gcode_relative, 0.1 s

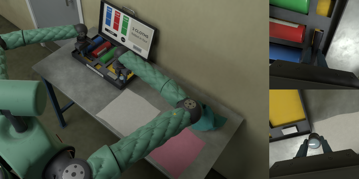R 708 98 131, 0 0 -100, -1 -100 0, 40. L 752 486 55, 0 0 -100, -100 0 0, 20. Base. Camera -34 -569 1317, 49 37 -79, 64 -77 3

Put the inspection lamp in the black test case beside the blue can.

T1 G91 G1 X0.0 Y0.0 Z0.0 A0.0 B0.0 C0.0 S35.9
T2 G91 G1 X-0.6 Y-0.5 Z-2.9 A0.0 B0.0 C0.0 S13.8
